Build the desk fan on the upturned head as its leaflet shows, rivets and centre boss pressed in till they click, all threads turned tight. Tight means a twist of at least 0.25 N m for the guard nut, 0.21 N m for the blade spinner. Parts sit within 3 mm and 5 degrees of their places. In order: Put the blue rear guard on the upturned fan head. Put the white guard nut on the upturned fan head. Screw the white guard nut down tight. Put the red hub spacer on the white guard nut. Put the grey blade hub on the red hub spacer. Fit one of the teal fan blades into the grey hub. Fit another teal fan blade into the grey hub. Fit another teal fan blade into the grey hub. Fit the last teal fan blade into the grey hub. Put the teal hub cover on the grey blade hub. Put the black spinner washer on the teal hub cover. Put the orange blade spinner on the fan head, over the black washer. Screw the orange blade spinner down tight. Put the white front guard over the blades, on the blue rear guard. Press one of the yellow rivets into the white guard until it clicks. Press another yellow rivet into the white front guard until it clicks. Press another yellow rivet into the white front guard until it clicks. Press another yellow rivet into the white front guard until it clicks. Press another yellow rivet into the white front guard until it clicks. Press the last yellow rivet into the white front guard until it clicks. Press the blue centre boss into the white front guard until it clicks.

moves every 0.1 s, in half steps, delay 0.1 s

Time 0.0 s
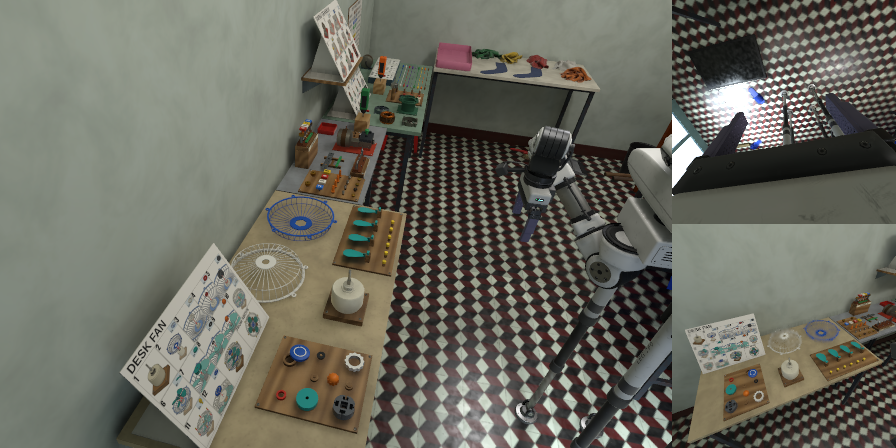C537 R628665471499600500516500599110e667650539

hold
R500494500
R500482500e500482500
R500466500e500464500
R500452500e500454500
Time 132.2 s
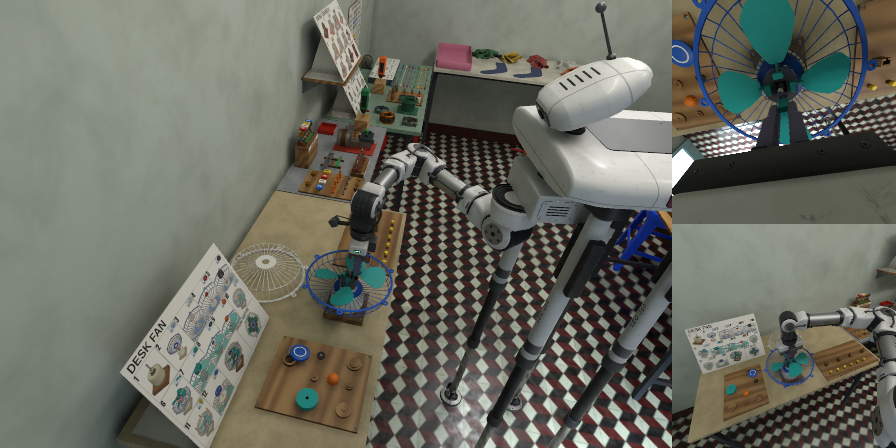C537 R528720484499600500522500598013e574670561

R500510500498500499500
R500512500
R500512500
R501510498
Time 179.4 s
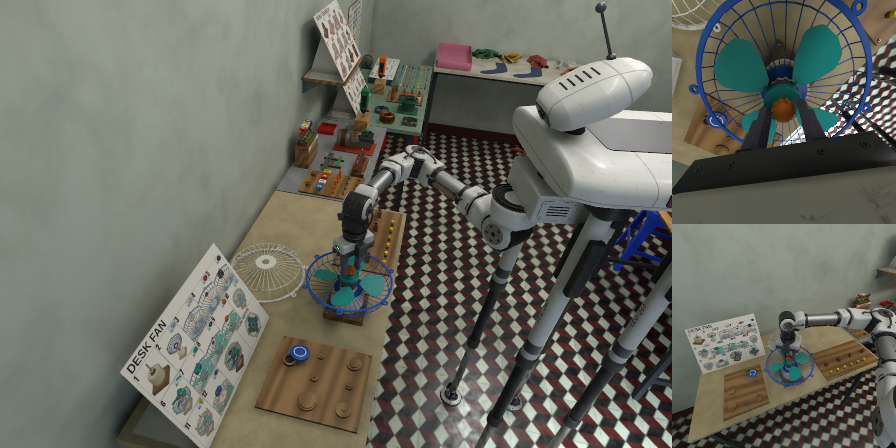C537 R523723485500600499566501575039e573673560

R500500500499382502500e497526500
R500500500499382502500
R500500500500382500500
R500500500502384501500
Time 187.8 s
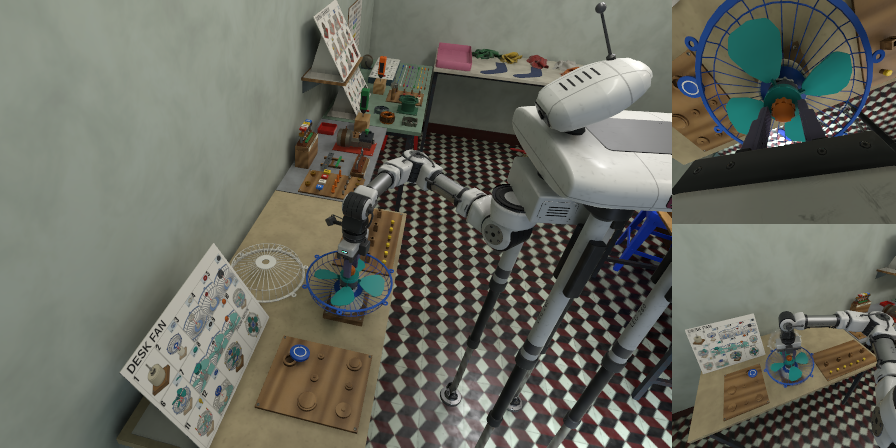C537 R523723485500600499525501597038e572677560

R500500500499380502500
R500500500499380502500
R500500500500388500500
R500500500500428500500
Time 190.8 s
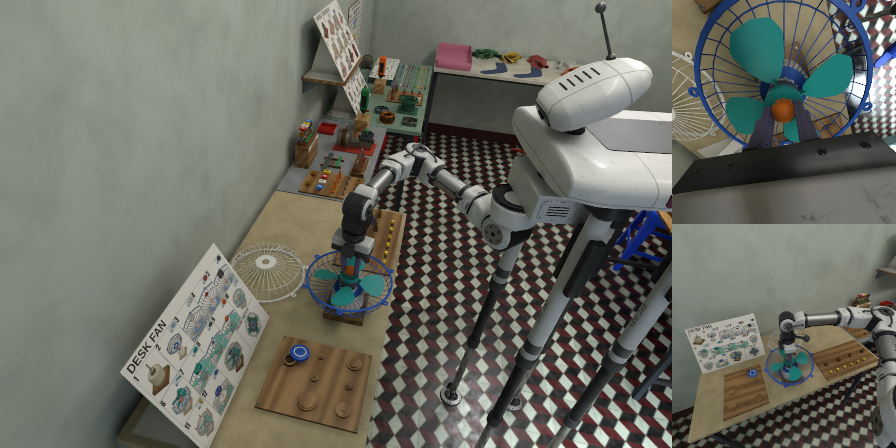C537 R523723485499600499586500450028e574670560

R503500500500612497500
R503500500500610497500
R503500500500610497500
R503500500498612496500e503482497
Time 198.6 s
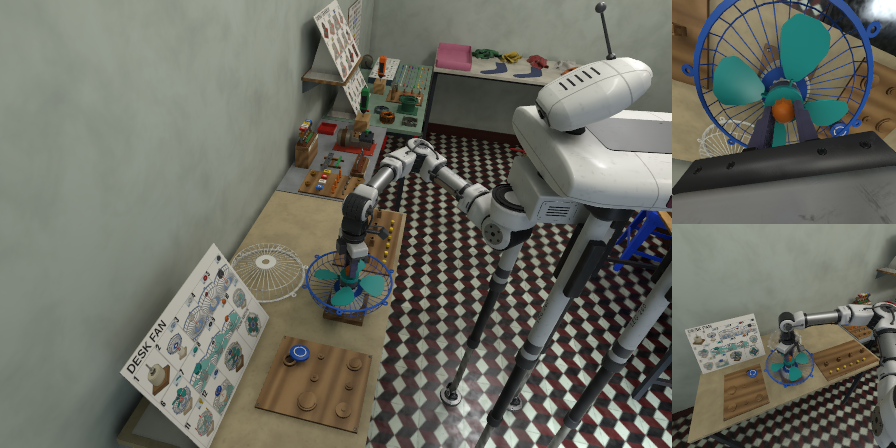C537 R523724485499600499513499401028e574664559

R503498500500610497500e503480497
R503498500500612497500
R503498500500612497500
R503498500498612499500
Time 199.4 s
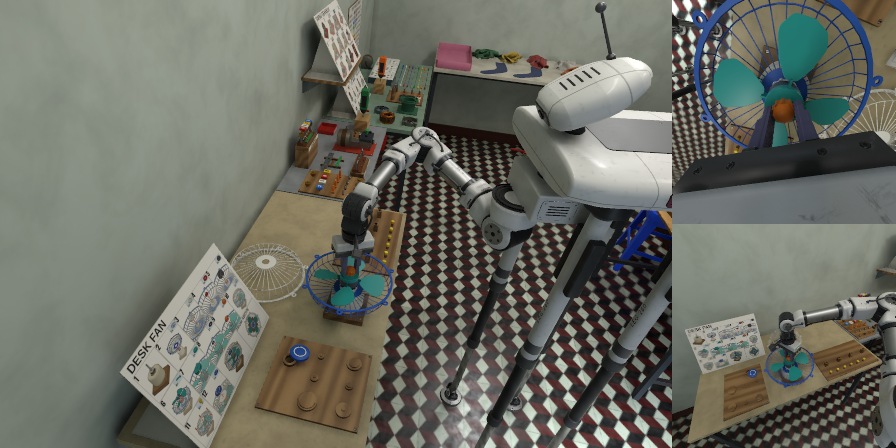C537 R523724485499600499400499490028e576654557

R503498500500568497500
hold
hold
hold
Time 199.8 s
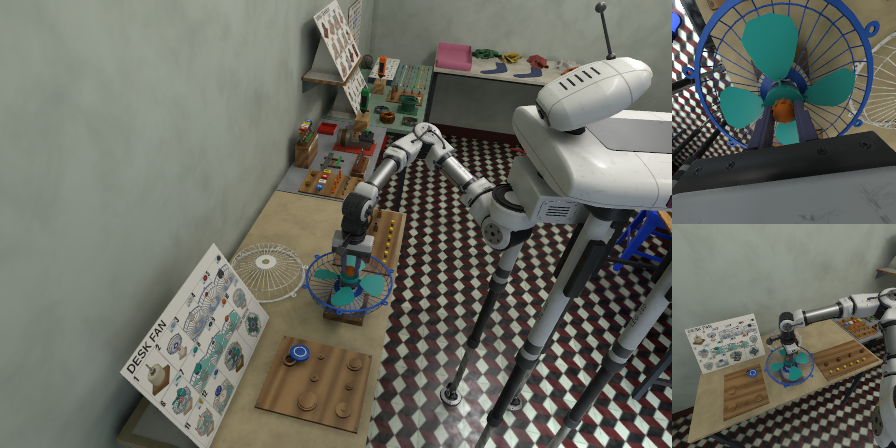C537 R523724485499600499402499520028e577651556

R503498500498500499511
hold
hold
hold
R500500500500474500500
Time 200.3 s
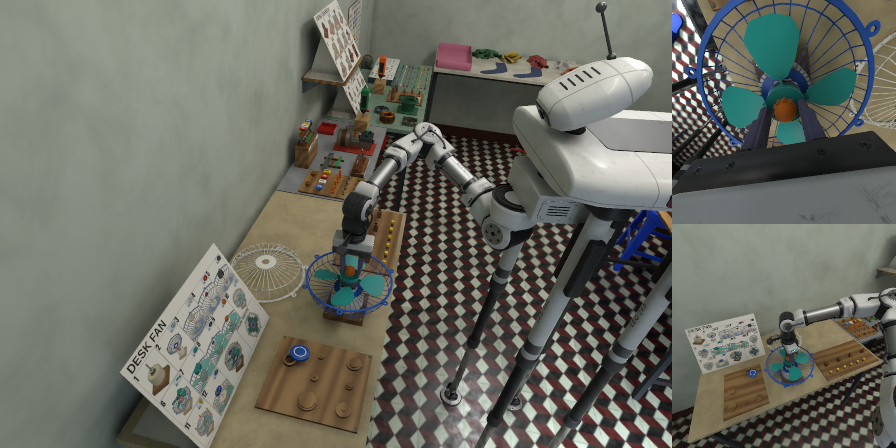C537 R523724485500600499402500521039e577651557

R500500500500432500500
R500500500500400500500
R498500499500388500500
R498502499499386502500
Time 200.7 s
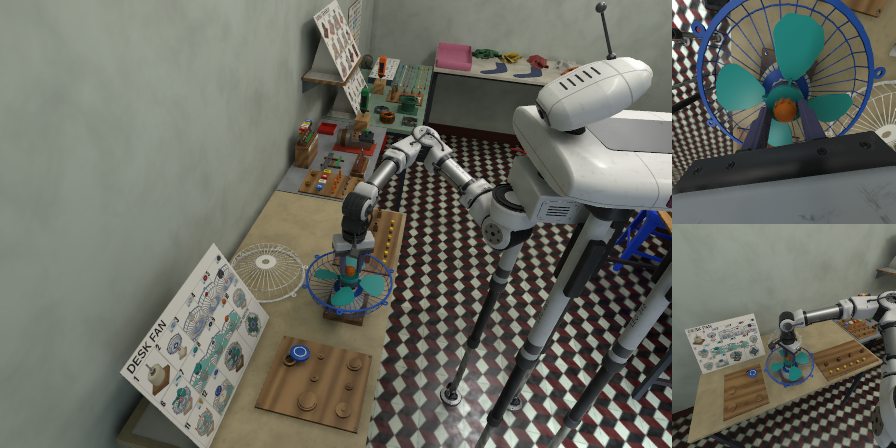C537 R523724485500600499409500460039e576656558

R500500500499388502500e495536509
R500500500499388502500
R500500500502388501500
R500500500500386503500
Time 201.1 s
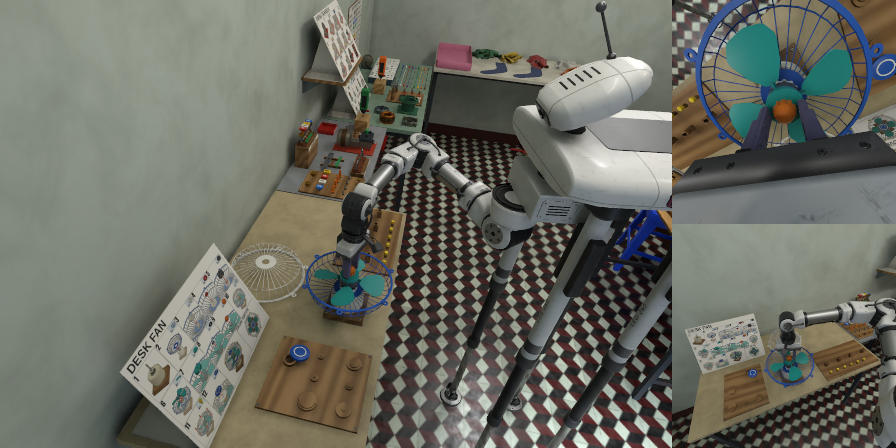C537 R523724485500600498457499410039e575661559

R500500500499386502500
R500502500500388500500
R500502500500388500500
R500500500499388502500e497528503
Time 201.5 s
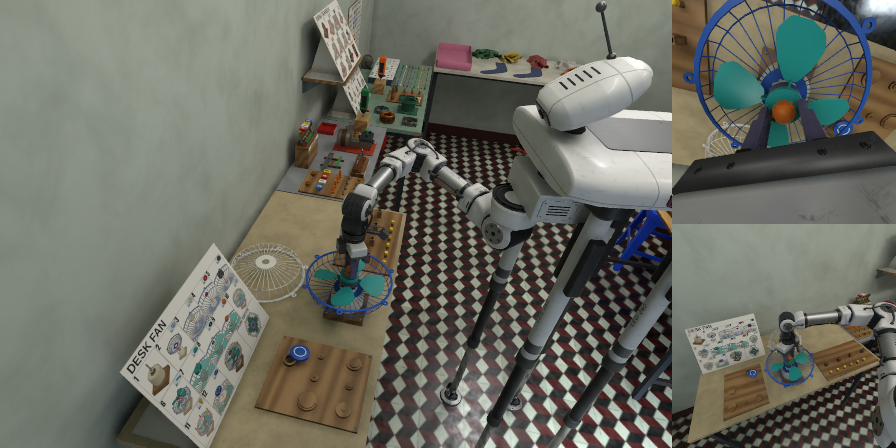C537 R523724485500600499546499411039e574667560

R500500500499388502500
R500500500499386502500
R500500500500386500500
R500500500500388500500
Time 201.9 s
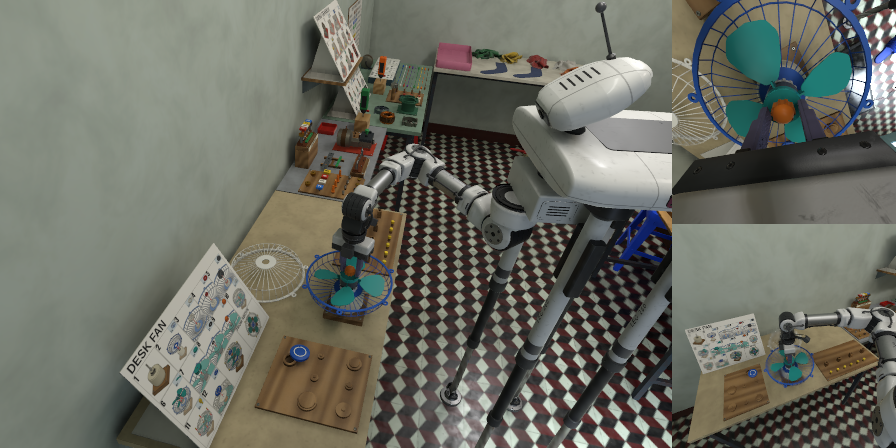C537 R523724485500600498593499463039e574671560

R498500499499388502500
R500500500499388502500
R500500500500388503500
R500500500500386503500
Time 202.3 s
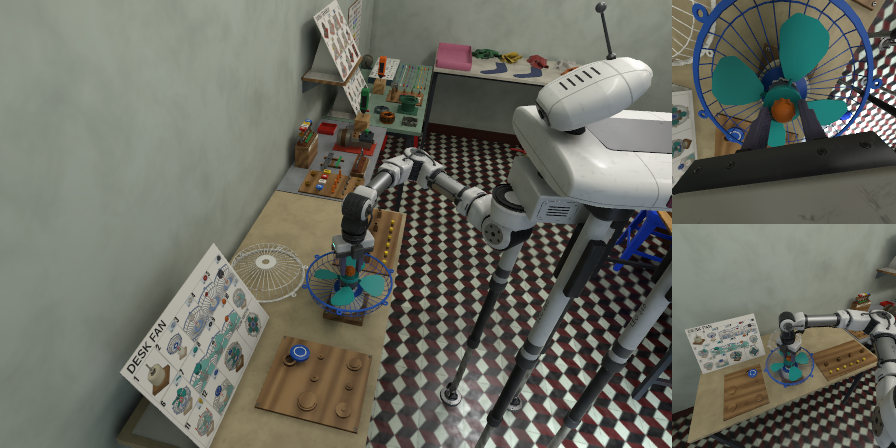C537 R523724485500600499586501551039e573675560

R500502500500386500500e497522500
R500502500500412500500
R500500500500456500500
hold
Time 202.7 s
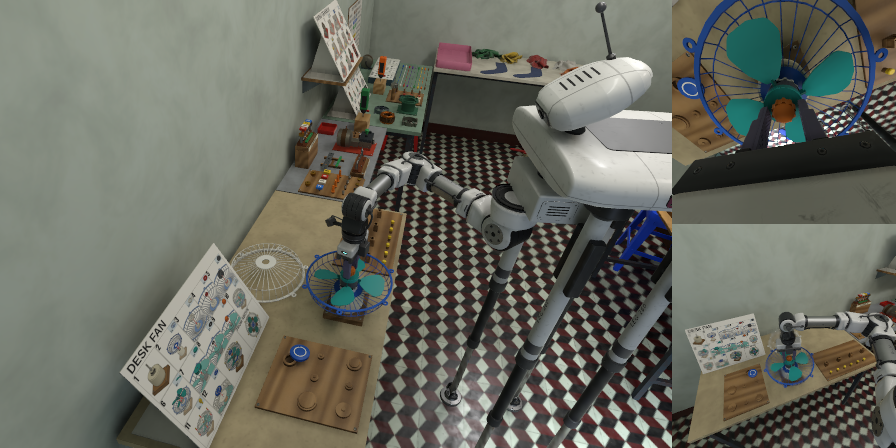C537 R523724485500600499542501591039e573678560

hold
hold
R500500500500500500461
hold
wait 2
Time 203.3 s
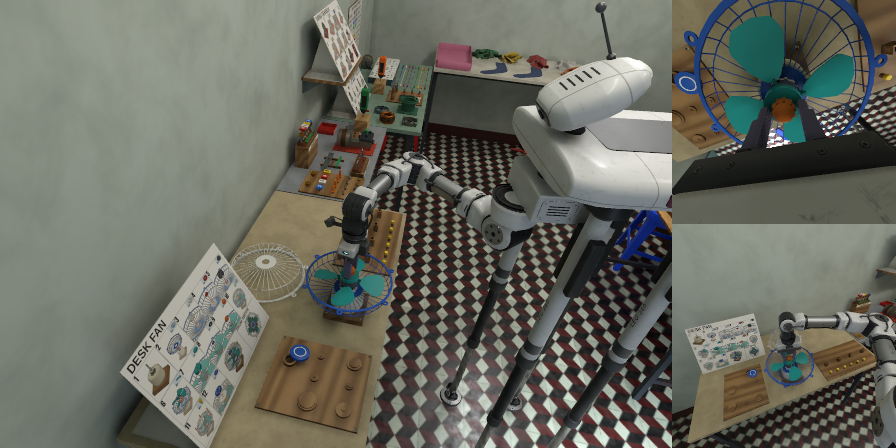C537 R523724485500600499541501591037e573678560

hold
hold
R500500500500522500500
R500500500501562498500
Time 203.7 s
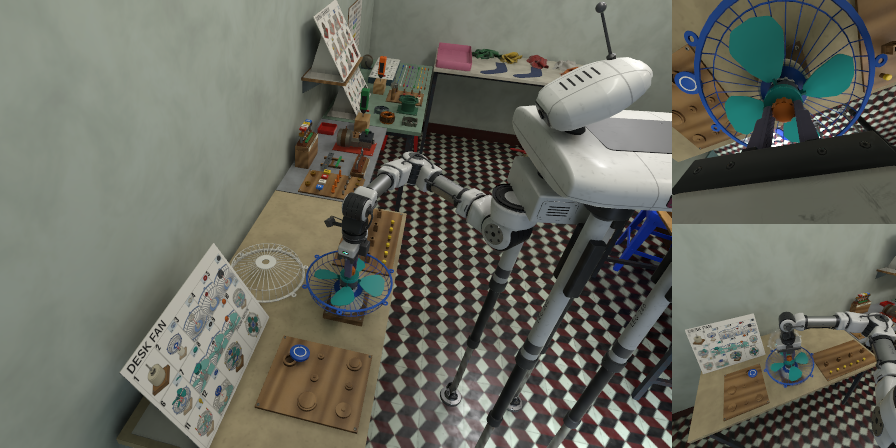C537 R523724485500600499542501591028e573677560

R500500500501592498500
R500500500501604498500
R500500500501604498500
R502500501501604498500
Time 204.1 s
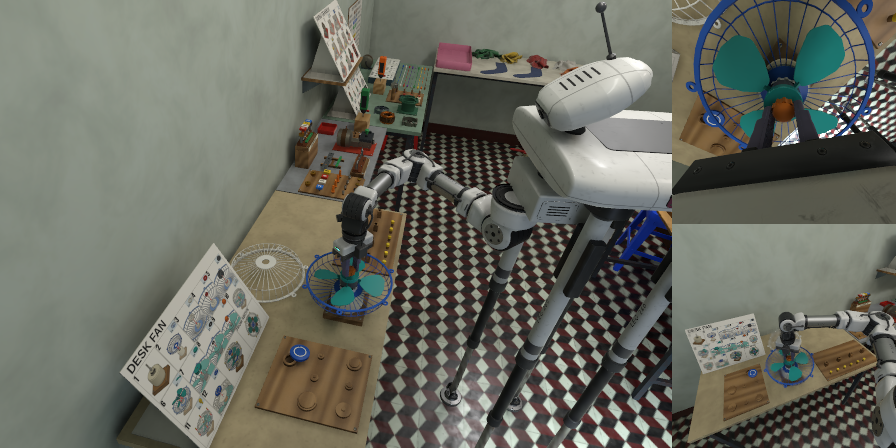C537 R523724485499600499584501555028e573675560

R502500501500604497500
R502500501500604497500e500490497
R502500501500604497500
R503500503501604496500
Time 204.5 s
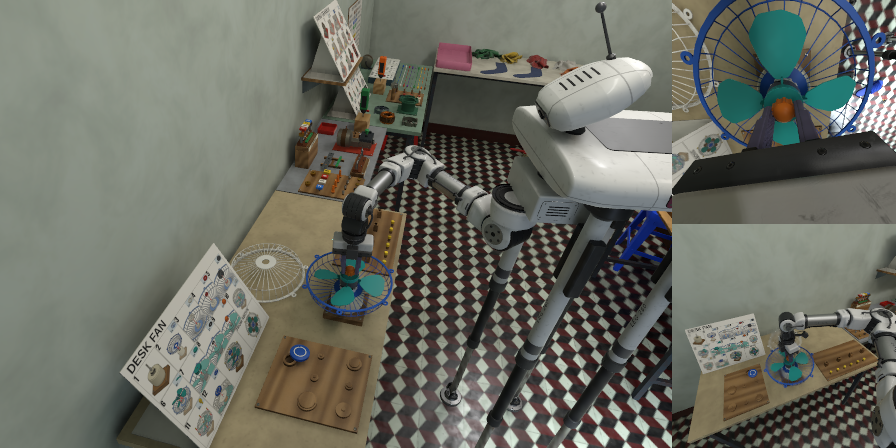C537 R523724485499600498599501483028e573672560

R503500503501604496500
R504500501501604496500
R504500501500606497500
R504500501500604497500e503486500
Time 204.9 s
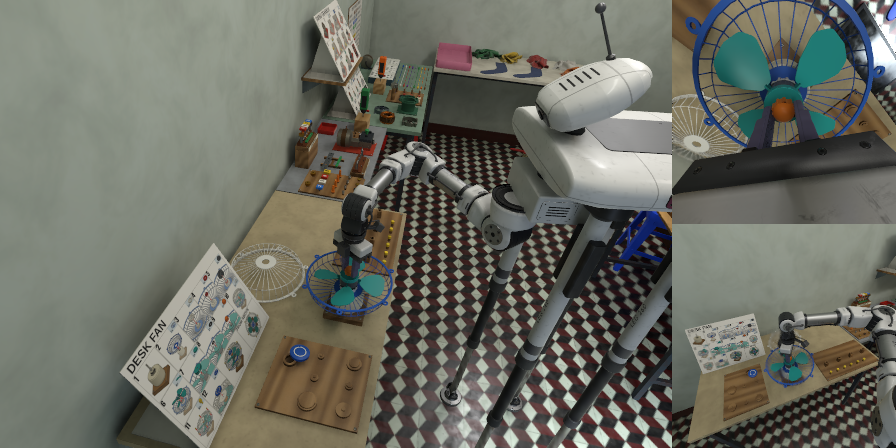C537 R523724485499600499552500415028e574667560

R504500501500604497500
R504500501500604497500
R506500499500604497500
R506500499498604496500
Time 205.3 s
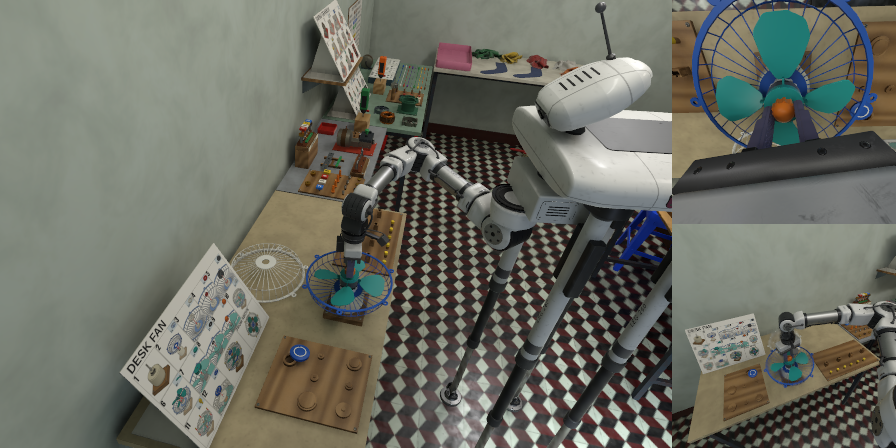C537 R522724485499600499479499402028e575663559

R506500499498590496500
R506500499500568497500
R504500498500550497500
R504500498500544497500
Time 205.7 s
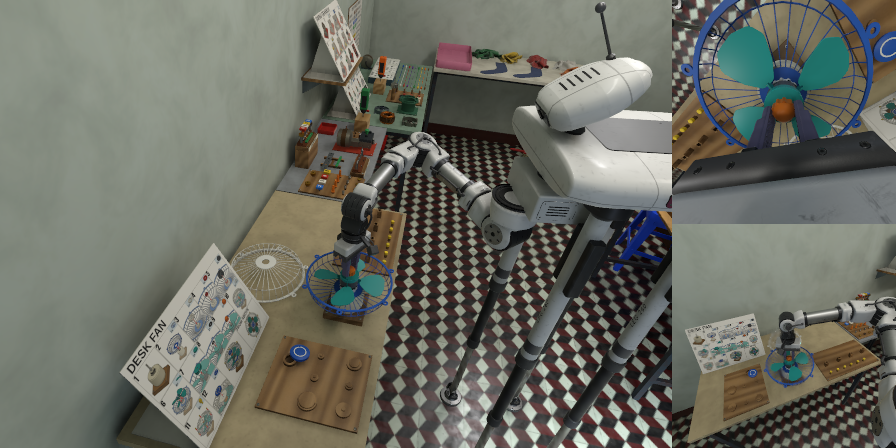C537 R523724485499600499432499427028e575660559

R503500500500538500500
R502500501500528500500
R500500503500518500500
R500500503501514498500e498500499
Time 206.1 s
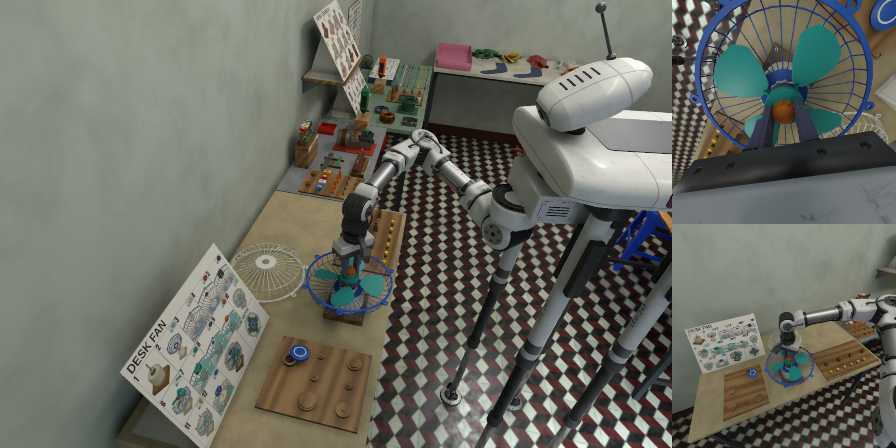C537 R523724484500600498414499448028e576657558

R500500503501516498500
R500500503500516500500
R500500503500516500500
R500500503501516498500
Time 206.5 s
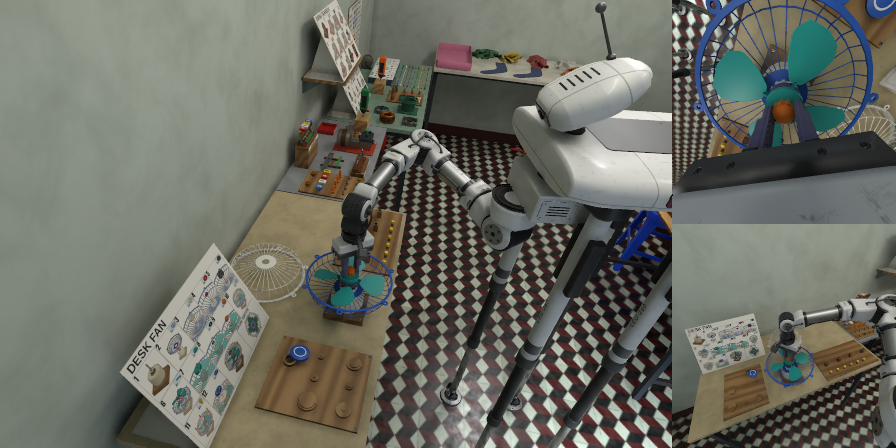C537 R523724484500600498410499456028e576657558

R500500503501516498500
R500500500500500500500
hold
hold
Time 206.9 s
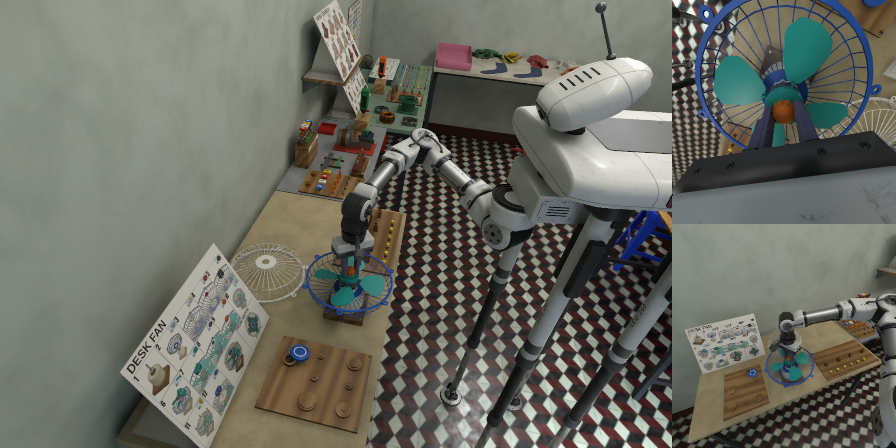C537 R523724485500600498407499462028e576657558

hold
hold
R500500500500496500511
hold
hold
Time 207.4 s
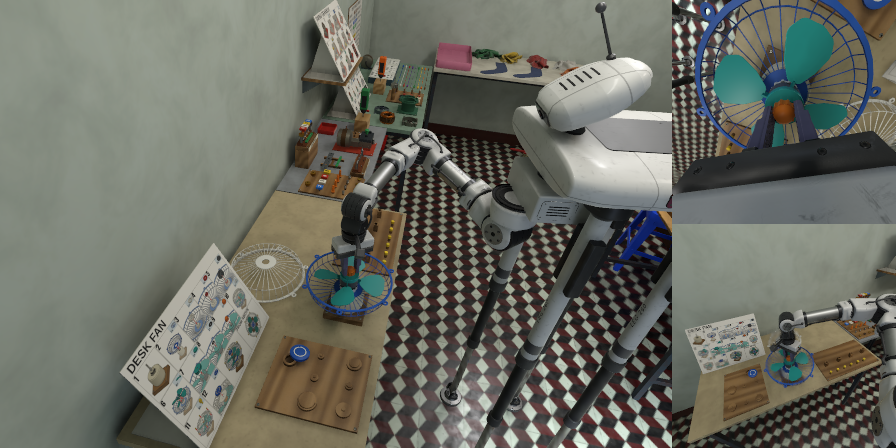C537 R523724485500600498408499461028e576657558

hold
hold
hold
hold
R500488500
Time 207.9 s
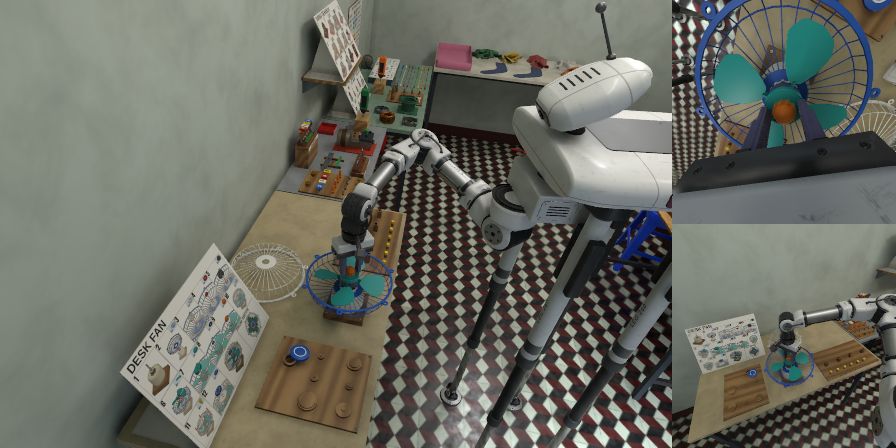C537 R523724484500600498408499460039e576657558

R499472502
R490460512499496502500
R477456528499490502500
R462468546497476503500
